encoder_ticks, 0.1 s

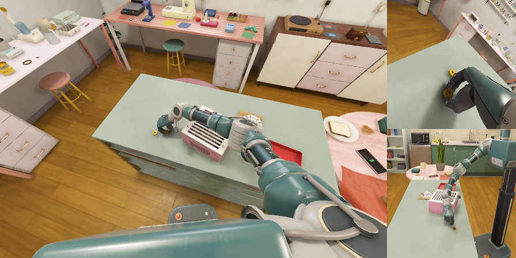R joints 53 9 -79 54 86 -43 -49, 560 118 18, 0 1 -100, 18 98 1, 19, tips 15 25 124, 24 60 125, 6 59 125, -10 42 59, -22 41 53. Torso joints 822. Base. Head -5 58. Camera 123 -7 729, 53 -4 -85, -9 -100 0
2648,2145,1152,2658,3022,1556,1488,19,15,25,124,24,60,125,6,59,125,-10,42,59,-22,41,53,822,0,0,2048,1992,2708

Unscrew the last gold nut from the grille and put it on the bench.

2647,2145,1154,2655,3025,1555,1480,18,15,25,124,24,60,125,6,59,125,-10,42,59,-22,41,53,822,0,0,2048,1993,2706
